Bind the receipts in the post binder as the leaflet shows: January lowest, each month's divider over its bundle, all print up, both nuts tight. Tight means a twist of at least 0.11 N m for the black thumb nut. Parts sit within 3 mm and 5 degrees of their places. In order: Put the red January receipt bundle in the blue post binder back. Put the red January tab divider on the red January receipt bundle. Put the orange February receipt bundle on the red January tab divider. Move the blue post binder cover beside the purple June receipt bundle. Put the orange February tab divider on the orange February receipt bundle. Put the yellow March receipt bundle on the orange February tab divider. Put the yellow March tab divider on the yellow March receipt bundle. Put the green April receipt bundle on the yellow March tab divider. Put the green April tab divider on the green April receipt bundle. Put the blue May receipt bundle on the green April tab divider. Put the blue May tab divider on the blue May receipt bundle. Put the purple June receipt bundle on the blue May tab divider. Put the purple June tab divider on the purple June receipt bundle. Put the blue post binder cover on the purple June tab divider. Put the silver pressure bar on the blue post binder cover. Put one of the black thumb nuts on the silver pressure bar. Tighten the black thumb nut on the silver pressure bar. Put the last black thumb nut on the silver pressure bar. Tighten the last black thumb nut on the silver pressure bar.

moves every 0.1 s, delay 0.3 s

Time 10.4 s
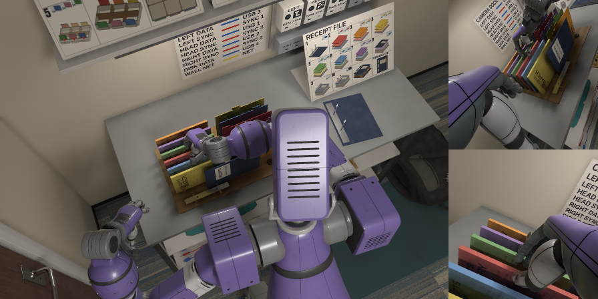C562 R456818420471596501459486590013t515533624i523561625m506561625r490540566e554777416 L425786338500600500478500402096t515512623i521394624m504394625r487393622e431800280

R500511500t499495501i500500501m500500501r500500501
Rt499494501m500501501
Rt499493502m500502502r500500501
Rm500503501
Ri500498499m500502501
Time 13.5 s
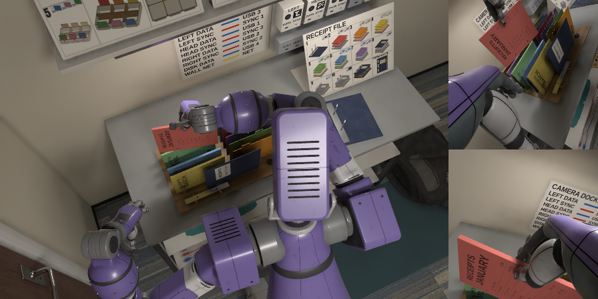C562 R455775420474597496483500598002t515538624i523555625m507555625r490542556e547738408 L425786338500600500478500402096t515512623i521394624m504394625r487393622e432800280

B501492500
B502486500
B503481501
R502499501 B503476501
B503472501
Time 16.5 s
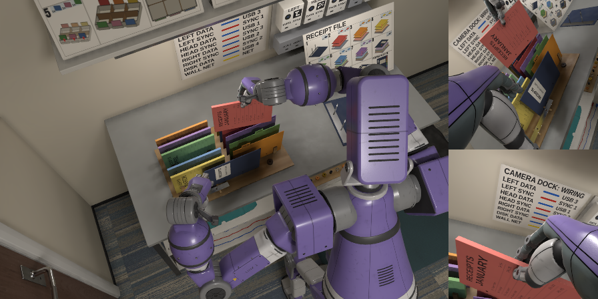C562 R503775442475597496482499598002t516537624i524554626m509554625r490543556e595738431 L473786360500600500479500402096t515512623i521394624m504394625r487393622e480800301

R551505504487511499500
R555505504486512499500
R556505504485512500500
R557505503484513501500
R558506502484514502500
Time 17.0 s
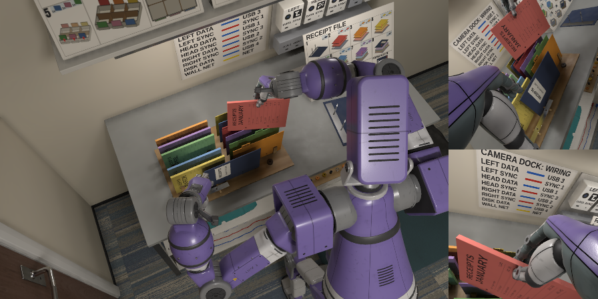C562 R519777444474596486494513599002t516537625i525554626m509554625r490543556e608739437 L473786360500600500479500402096t515512623i521394624m504394625r487393622e481800302

R558507502484514503500
R557509503483514504500
R557512503483515505500
R555514503483515506500
R551515503484515507500e554518484
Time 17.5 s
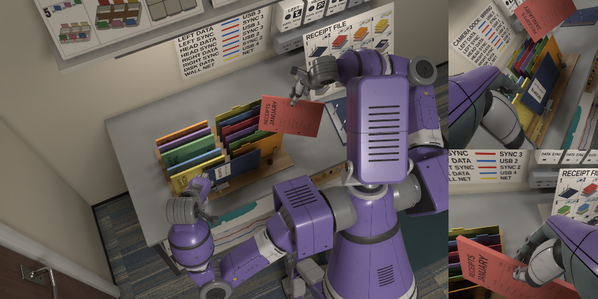C562 R549780446466588468516539591002t516537625i525554626m509554625r490543556e635745443 L473786360500600500479500402096t515512623i521394624m504394625r487393622e481800302

R549516504485515508500t504529486i497490495
R546521506485515508500
R545525508486515509500
R542529509487514510500
R540531510488514510500
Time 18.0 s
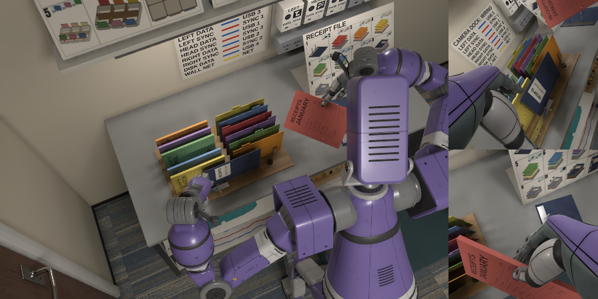C562 R574786448448574457532563571002t516537625i525554625m509554625r490543556e665756438 L473786360500600501479500402096t515512623i521394624m504394625r487393622e481800302

R538531512489514510500
R538530514490515511500
R538529516491515512500
R537527517492514512500
R535526519493514512500
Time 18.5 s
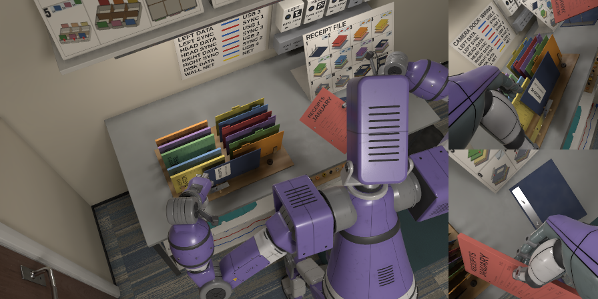C562 R597802455424550459534585540002t516537624i525554625m509554625r490543556e688767423 L473786360500600500479500402096t515512623i521394624m504394625r487393622e481800301

R535525521493514512500
R535524524494514513500
R534521524495513512500
R535521525495513512500
R533520525496513512500i497490496m496485491
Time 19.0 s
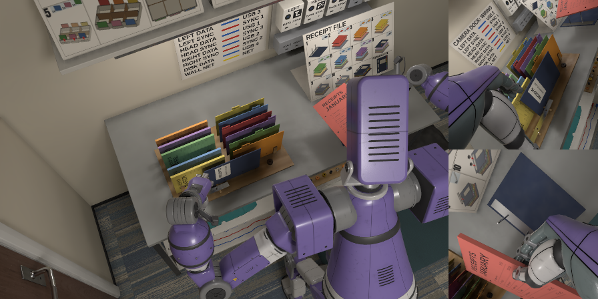C562 R616816466407526475522596518002t516537624i525554625m509554625r490543556e697771411 L473786360500600500479500402096t515512623i521394624m504394625r487393622e481800301

R524521519497510509500e496507505
R515521512498507505500t505529486m497486492
R507513506m501491496
R502505501500501501500m502493497
R499500500
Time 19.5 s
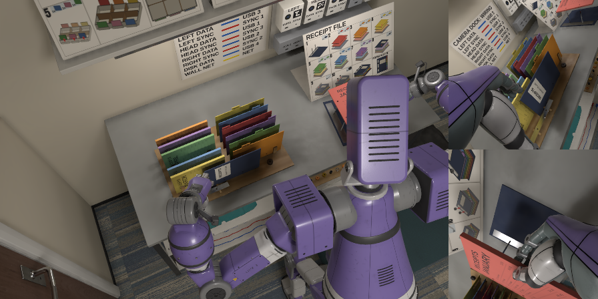C562 R632826480400505496504600506002t516537624i524555625m505553624r490543556e697775411 L473786360500600500479500402096t515512623i521394624m504394625r487393622e480800302

Rt503529487m499488494
R500501499
R500505498502500501500
R499510497504500502500m501490495
R499510498
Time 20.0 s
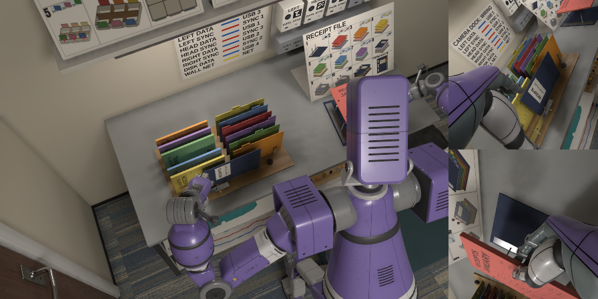C562 R633830482400503498503600506002t517537624i524555625m506555625r490543556e696776412 L473786360500600500479500402096t515512623i521394624m504394625r487393622e480800302

R499508499
R500507500m499488494
R500507500
R500504500
hold
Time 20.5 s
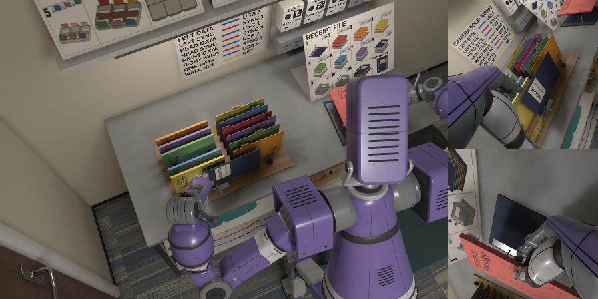C562 R633834481400501498501600509002t516537624i524555625m507555625r490543556e696777411 L473786360500600500479500402096t515512623i521394624m504394625r487393622e480800302

R499500500
hold
hold
Rt502528487i497488496
hold
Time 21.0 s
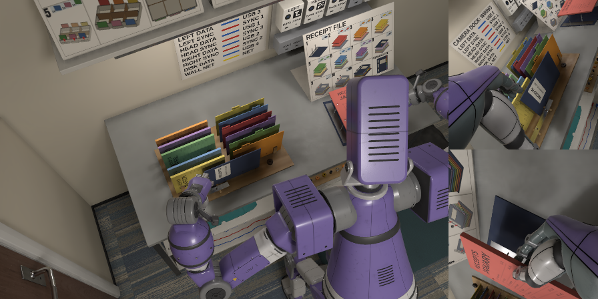C562 R633836481400501499501600509002t516537624i524555625m505555624r490543556e695778412 L473786360500600500479500402096t515512623i521394624m504394625r487393622e480800302

hold
R499499499
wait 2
R500500500500499501500
R500502500501499498500t501515495i499494498m500494498
R499504500502500494500t501500500i500499500m500499500
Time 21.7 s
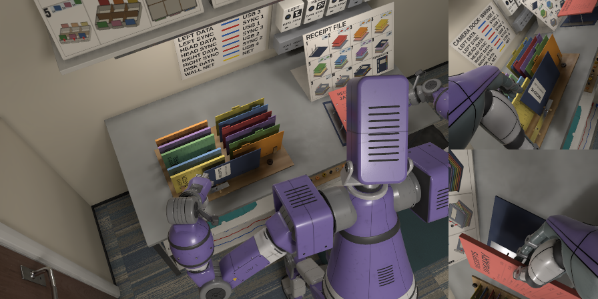C562 R633836481400501499501600509002t516537624i524555626m505555624r490543556e695778412 L473786360500600500479500402096t515512623i521394624m504394625r487393622e480800302

R498506500502500490500t500499500i500501500m500501500
R498509499502500486500t500499500i500502500m500502500
R498510499503500485500t500499499i500502499m500503499
R499510500504500484500t500498499i499502499m500502499
R498510499504500484500t499493500i500508500m500507500r500498504
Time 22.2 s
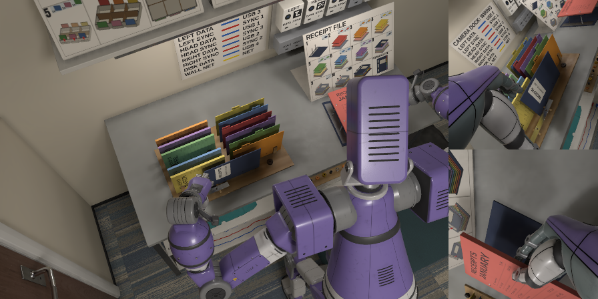C562 R633838481401511498511599512006t516535625i524557626m506556625r490543556e696777412 L473786360500600500479500402096t515512623i521394624m504394625r487393622e480800302

R497510499504500484500t499494500i500509499m500509500r500499505
R497510499503500485500i500507499m501509500r500499505
R497510500503500485500t500499500m501503500r500499505
R496510500504500484500i499500500m500499501r500499504
R496511499504500484500i499498500r500499504
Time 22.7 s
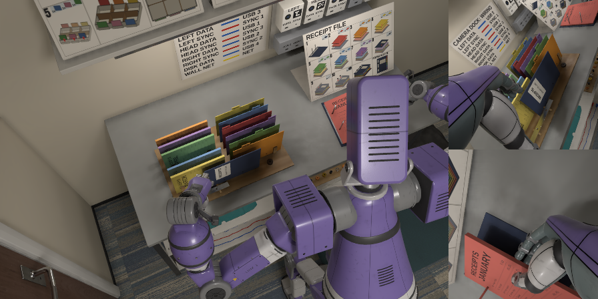C562 R632845481408539500539590520021t515530624i524566625m506565625r490542560e696775411 L473786360500600500479500402096t515512623i521394624m504394625r487393622e480800302

R497510499503500485500i499496500m500497500r500499502
R498510499503500486500i500495500
R501507500503500489500i500495500
R508503502502500492500i500495500e499496502
R511495503501500493500
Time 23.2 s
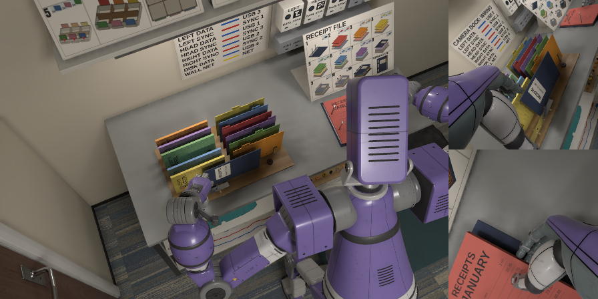C562 R631851481422563504562574526023t515529624i523568625m506566626r490540566e694775414 L473786360500600500479500402096t515512623i521394624m504394625r487393622e480800302

R510485502501500492500i500499500
R498479497502496490500i500501500
R481475490502490489500
R465475485501484490500
R456477482501481490500
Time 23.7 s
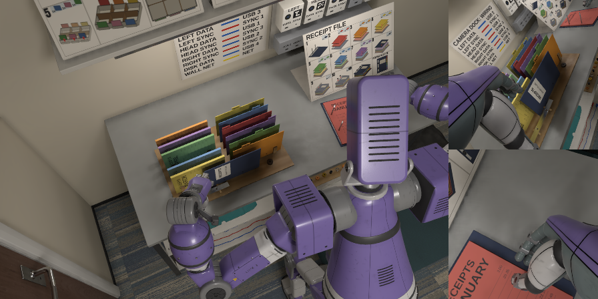C562 R635849482433574507572562530020t515529624i523563625m506565625r490540566e694774415 L473786360500600500479500402096t515512623i521394624m504394625r487393622e481800301

R453480481502479491500
R452480482502479492500e479496524
R450481483502478492500
R448481485503478491500
R448482487504478492500
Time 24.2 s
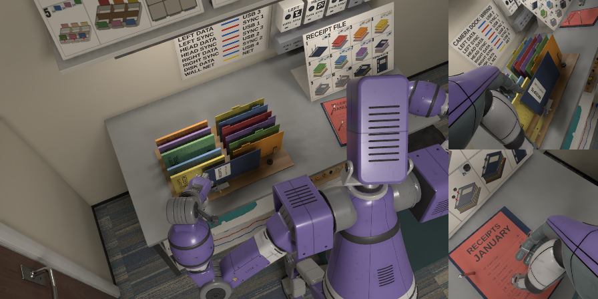C562 R616837472448585492569547555020t515529624i523564625m506565625r490540566e689772421 L473786360500600500479500402096t515512623i521394624m504394625r487393622e481799301

R449482489504479493500
R449481490505479494500e458489526
R449481492506480494500e455487524
R448481493506480494500
R447481494506480495500
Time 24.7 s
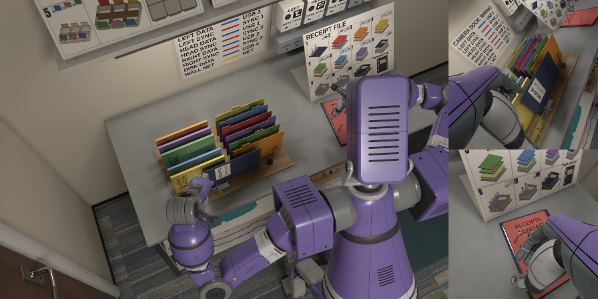C562 R590827463467593482547533582020t515529624i523564625m506565625r490540566e671770435 L473786360500600500479500402096t515512623i521394624m504394625r487393622e480799302

R448481496506481496500
R448482496506482497500
R447483496507482498500
R447485497507483498500
R446488497507483498500
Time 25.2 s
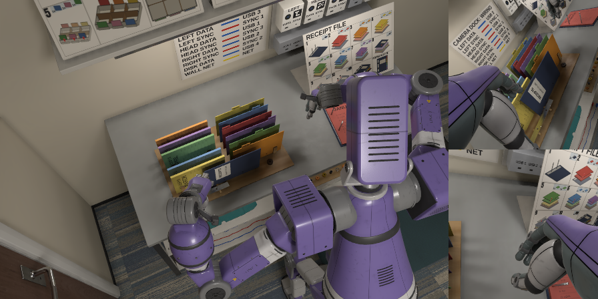C562 R563817458482597484517519597020t515529624i523564625m506565625r490540566e646764445 L473786360500600500479500402096t515512623i521394624m504394625r487393622e480800302

R447493497507483499500
R447496497507483500500
R446498497507484500500
R446501497507484500500
R446503497507484501500
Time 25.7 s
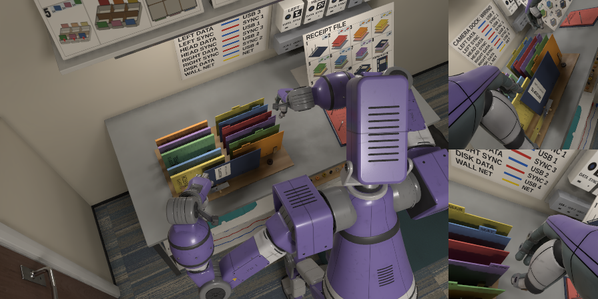C562 R535811455490599491485507599020t515529624i523564625m506565625r490540566e622760445 L473786360500600500479500402096t515512623i521394624m504394625r487393622e480800302

R457509498506488502500
R474517499504493501500
R488518499502496501500e491515497
R496510500
hold
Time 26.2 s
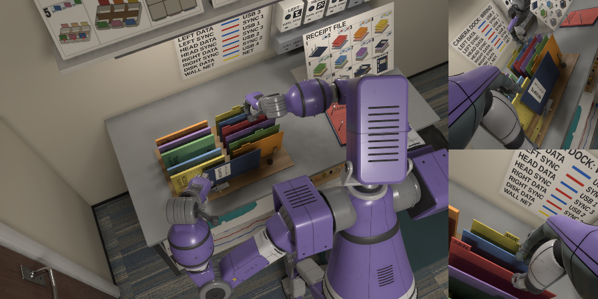C562 R509813453491600500460496592020t515529624i523564625m506565625r490540566e601760439 L473786360500600500479500402096t515512623i521394624m504394625r487393622e480800302

hold
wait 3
R501501501
hold
hold
hold
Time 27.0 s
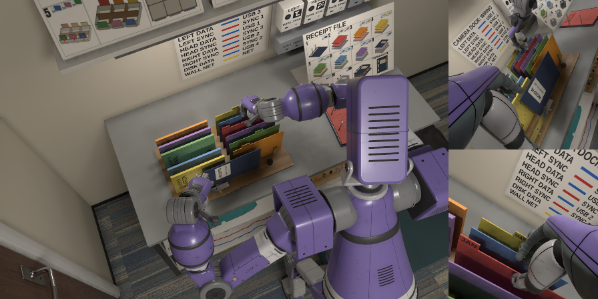C562 R507817453490599501458495591020t515529624i523564625m506565625r490540566e598764438 L473786360500600500479500402096t515512623i521394624m504394625r487393622e480800302

R500506500t500505500i500495500m500495500e500510500
R500513499e499519499
R500516500m500495500e500517499
R500514500t500504499i500498499m500498499e500510499
R500509500t501511496i499494498m500495497r500500498
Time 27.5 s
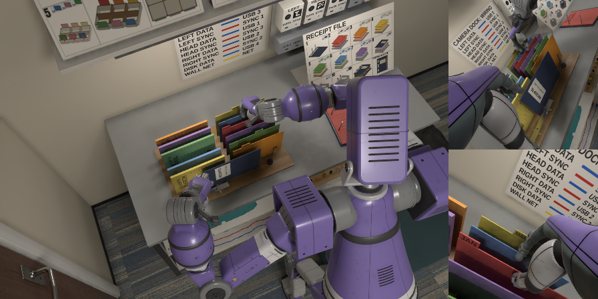C562 R508819453490599501458495591016t515531624i523562625m506563625r490540566e599766438 L473786360500600500479500402096t515512623i521394624m504394625r487393622e480800302

Rt500502500i500499500m500499500r500500501
Rt500506498i500497499m500497499r500500499
Rt501511496i499495498m499495498r500500497
Rt499498502i501500501m500501502r500500501
Rt499494502i501504501m500503502r500500502
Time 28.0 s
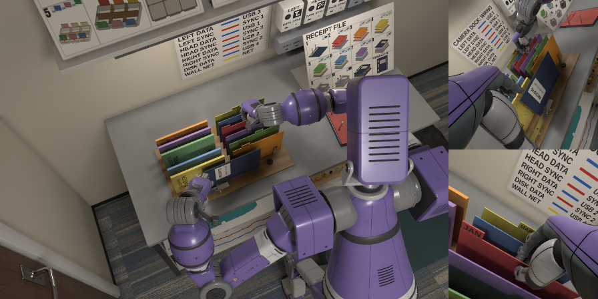C562 R508824453490599501458495591002t516539623i523557625m506556624r490540565e599771438 L473786360500600500479500402096t515512623i521394624m504394625r487393622e481799301

Rt500499500i500501500m500500501r500500502
Rt501511496i499495498m500494498r500500497
Rt502515495i499492498m500493497r500500497
Rr500500497
Rm499494497r500500497
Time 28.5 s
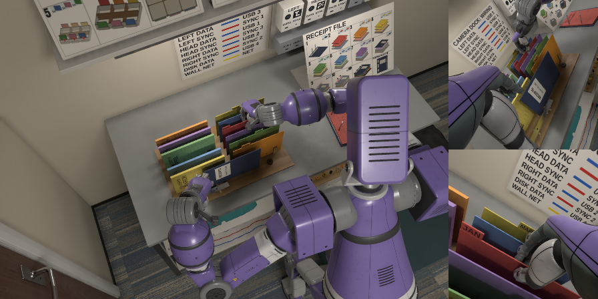C562 R508824453490599501458495591003t515538623i523557624m506556625r490540566e599771438 L473786360500600500479500402096t515512623i521394624m504394625r487393622e481799301

hold
R500498500r500500497
R500487500499500499500r500501497
R499473501497500499500
R499460501497500499500
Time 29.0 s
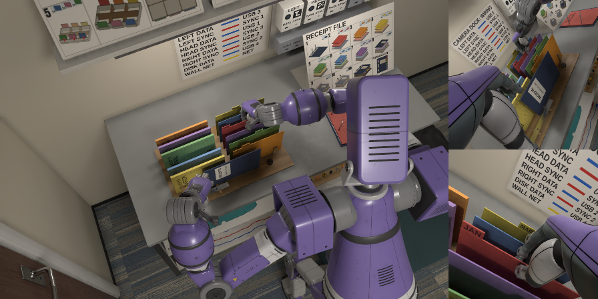C562 R508824453490599501458495591000t516542623i523554624m506554624r490540561e599771438 L473786360500600500479500402096t515512623i521394624m504394625r487393622e481799301

R500453501497500499500r500501498
R500449501498500499500
R500444501e498462496
R500444500i499494498r500501499e497459494
R503445500499501499500e500458491
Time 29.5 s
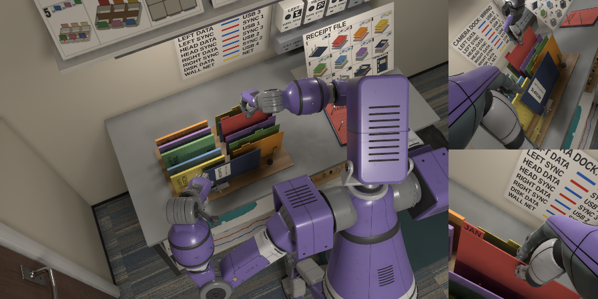C562 R508806453492600497458500591000t516542623i524555624m506554624r490542557e598763438 L473786360500600500479500402096t515512623i521394624m504394625r487393622e481799301

R516456501496504499500e508465495
R531470502493507498500e521479502
R546484503490511497500
R553496503489513497500
R555503502487514497500
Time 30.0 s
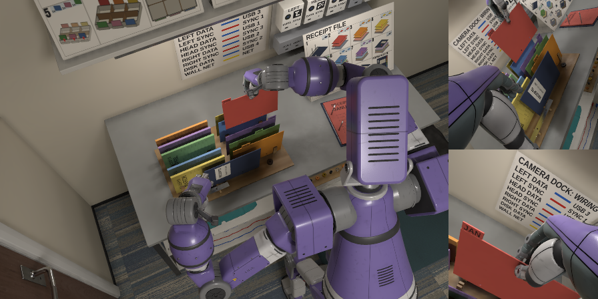C562 R512780453493600493462504592000t516542623i524554625m506554624r490543556e599743435 L473786360500600500479500402096t515512623i521394624m504394625r487393622e480800302

R556505501486514497500
R557507499486515498500
R557509499485516499500
R557511498484517499500
R557514498484517500500
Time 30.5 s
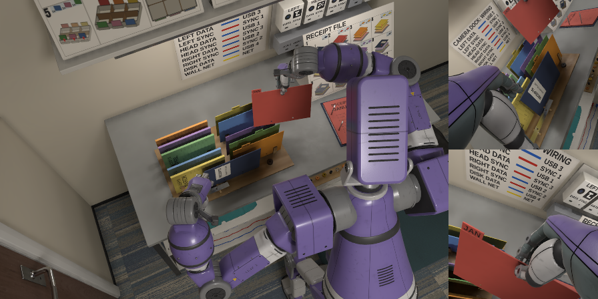C562 R540778455494596474485525596000t516542623i524554625m506554624r490543556e618741441 L473786360500600500479500402096t515512623i521394624m504394625r487393622e480800302

R554516497484517501500
R551517497484516502500
R549521497484517503500
R546524498485517504500
R542526499486516505500e543518484
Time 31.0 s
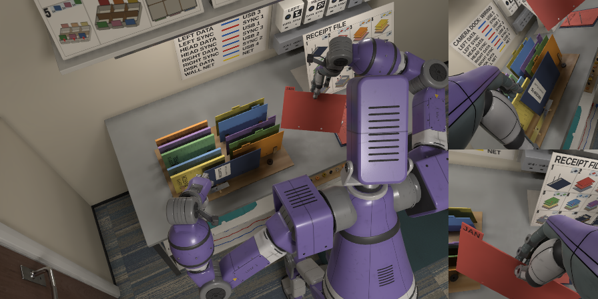C562 R568784454482586452513551585000t516542623i524554625m506554624r490543556e643749443 L473786360500600500479500402096t515512623i521394624m504394625r487393622e480800302

R539527501487515506500
R536527502488516506500
R535527503488516507500
R532526505489515508500
R532526507489515508500
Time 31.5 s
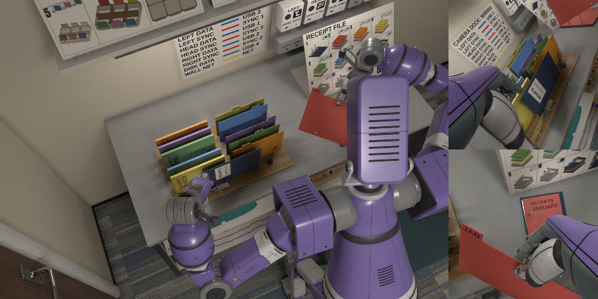C562 R590796454459568440530573562000t516542623i524554625m506554624r490543556e668759437 L473786360500600500479500402096t515512623i521394624m504394625r487393622e481800302

R530525508490515509500t501511496i498493497m500495498
R529524511490516509500
R528523513491516510500
R527521515492515510500
R527521517493515510500
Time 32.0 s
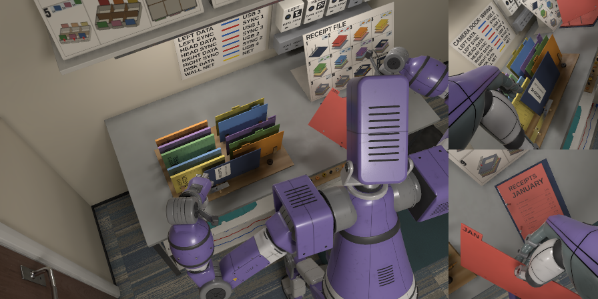C562 R606809458433548443532588536000t516541623i523554624m506554624r490543556e684768426 L473786360500600500479500402096t515512623i521394624m504394625r487393622e481800301

R527520518494515511500
R527518520495515511500
R526516521495514510500
R526516523496514510500
R525516524496513510500
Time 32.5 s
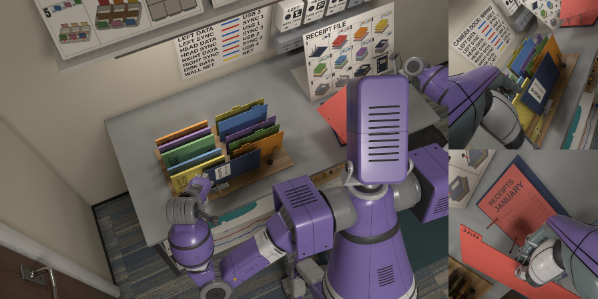C562 R619820468412526459522597514000t515541623i523554624m506554624r490543556e691773418 L473786360500600500479500402096t515512623i521394624m504394625r487393622e481800301

R519518518497510508500
R512520512498507505500
R506513506500504503500
R501504502500502501500
hold
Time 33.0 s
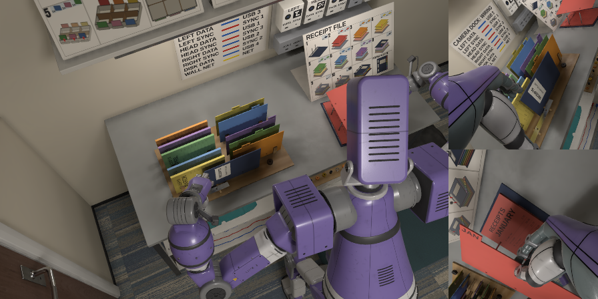C562 R630828480403508478507600503000t515541623i523554624m506554624r490543556e691778418 L473786360500600500479500402096t515512623i521394624m504394625r487393622e481800301

R500500499
R500501499
R500505498500501502500
R500510497500501503500
R500511498
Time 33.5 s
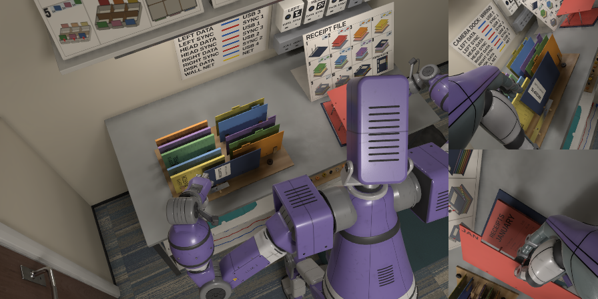C562 R631830481402506481506600503000t515541623i523554624m506554624r490543556e690780418 L473786360500600500479500402096t515512623i521394624m504394625r487393622e481800301

R499508499
R500507500
R500508500
hold
hold
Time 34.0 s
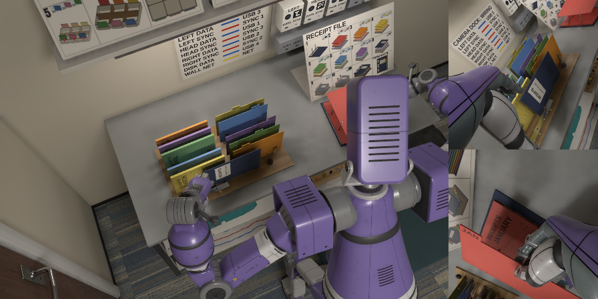C562 R631834481402504482503600503000t515541623i523554624m506554624r490543556e690782418 L473786360500600500479500402096t515512623i521394624m504394625r487393622e481800301

R500500500
hold
Rt500509497i499496499m500497499
R500502500501500496500t500503499i500499500m500499500
R499505500502500492500t500499500i500501500m500501500
R499508500502500488500t500499500
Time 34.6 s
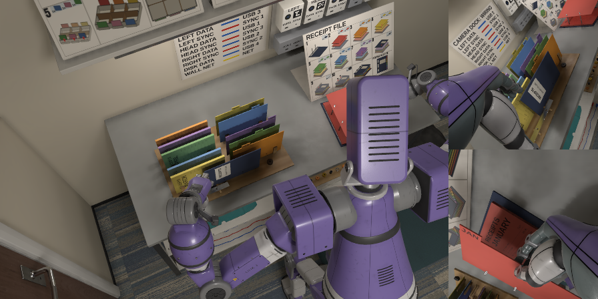C562 R631836481402504482503600503000t515541623i523554624m506554624r490543556e689783418 L473786360500600500479500402096t515512623i521394624m504394625r487393622e481800301

R499509499503500485500t500498500i500502500m500502500
R499509500504500484500t500498500i500503500m500503500
R499510499504500484500t500497500i500503500m500503500
R498509500504500485500
R498509500504500485500
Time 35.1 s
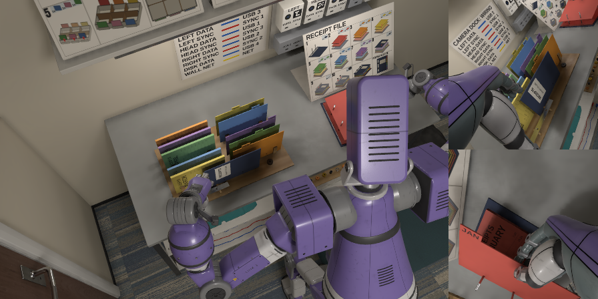C562 R631840480404523483522597508002t515539624i523556625m506556625r490543556e690780418 L473786360500600500479500402096t515512623i521394624m504394625r487393622e480800301

R498509499503500484500e499493503
R498510499503500484500e498493504
R497510500504500484500
R497510500504500485500
R499508500504500486500
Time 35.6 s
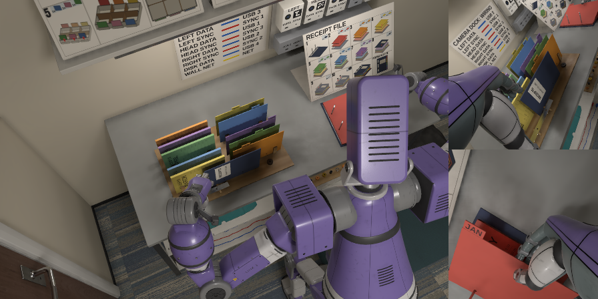C562 R630846480413548485546588515007t515536624i523559625m506559625r490543556e691777418 L473786360500600500479500402096t515512623i521394624m504394625r487393622e480800302

R503506501503500488500
R508503502502500492500
R512498503501500495500
R510487502501500493500
R502474500503498490500
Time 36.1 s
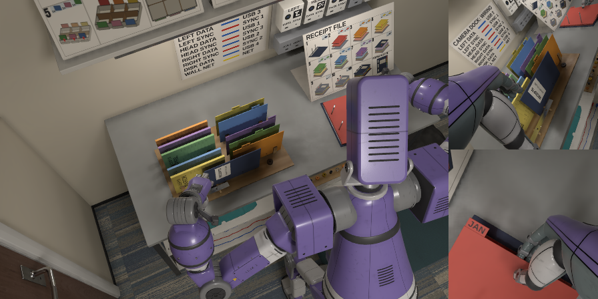C562 R631852481430571490568570521007t515536624i523559625m506559625r490543556e689776421 L473786360500600500479500402096t515512623i521394624m504394625r487393622e480800302

R484467495504492489500t500499500m500501500r500499503
R468465490504486491500t500497500i500501500m500502500r500499505
R459467488504482493500t500497501i500502501r500499506
R456467489504481494500r500499506
R455468490505481494500r500499505e482490519
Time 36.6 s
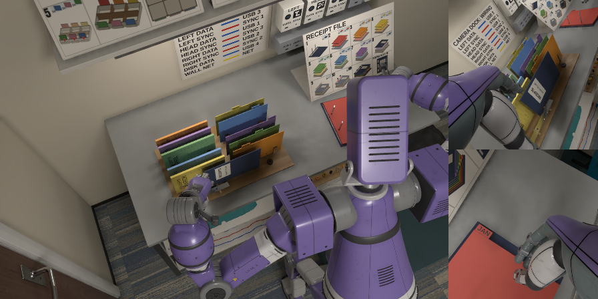C562 R630841480442581490575558531008t515536624i523559625m506559625r490542557e689773421 L473786360500600500479500402096t515512623i521394624m504394625r487393622e480800302

R454468491505481495500t500499500m500501500e478488521
R454469491505481495500i500501500e476488521
R453469492505482496500r500500501
R454470493505483497500
R455470494506483497500
